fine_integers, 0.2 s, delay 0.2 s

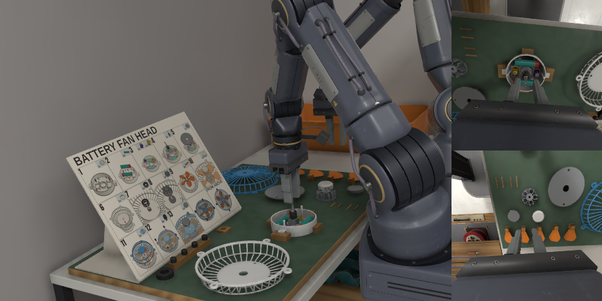R 390 -302 160, 0 0 -100, 100 5 0, 22. L 394 -28 102, 1 0 -100, -1 100 0, 26. Base. Camera -223 1109 590, 55 -79 -27, -83 -54 -11
38961,-30171,15999,-21596,-22811,-38,2165,39442,-2803,10223,-151,31353,-23,2621,0,0,0

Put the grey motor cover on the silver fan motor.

48071,-25382,10160,-20487,-23871,-146,9045,38040,4924,15724,-148,31378,-12,2621,-1,-16,-1
